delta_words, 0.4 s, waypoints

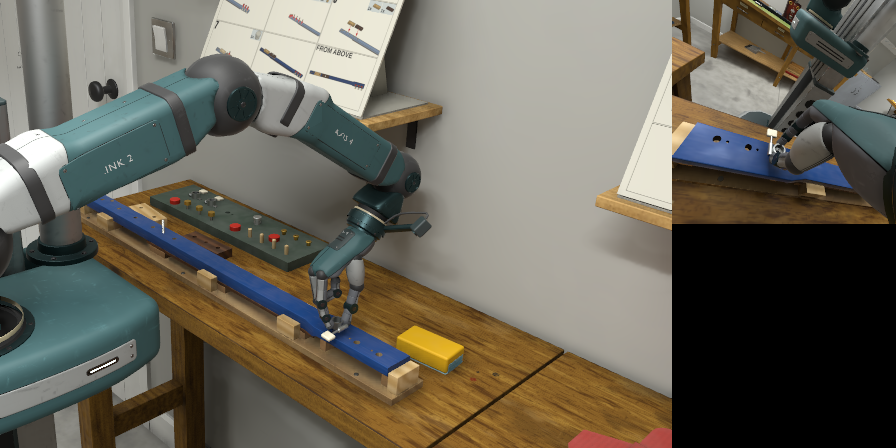R 33 605 1051, 7 98 -18, -89 -2 -45, 5, tips 14 32 124, 16 60 125, 6 45 62. Base. Camera 1547, 2 39 92, 100 -5 0

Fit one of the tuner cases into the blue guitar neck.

R left 2 down 1 away 1 ccw 1 close 5t503518494i503482493m500500500 B500500500
